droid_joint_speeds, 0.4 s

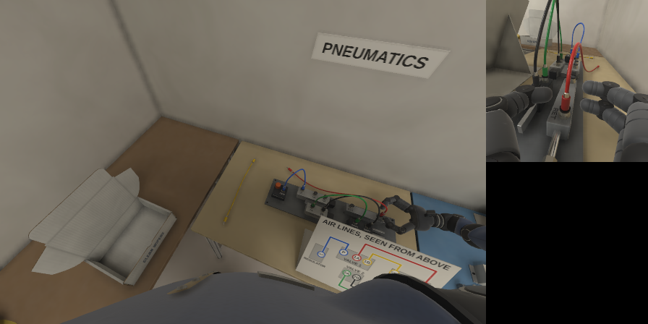R joints 15 76 -71 68 16 83 136, 476 -638 93, 23 96 -15, 97 -23 5, 42, tips 0 -33 159, 15 31 160, -15 32 160. Torso joints 916. Base. Camera 128 -11 923, 60 2 -80, 2 -100 -1

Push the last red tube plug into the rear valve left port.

[0.64, 0.13, -0.72, 0.09, -0.12, -0.03, -0.15, 0.72, 0.000, 0.000, 0.000, 0.000, 0.000, 0.000, 0.000, 0.000, 0.000, -0.001, 0.000, 0.000, 0.000]
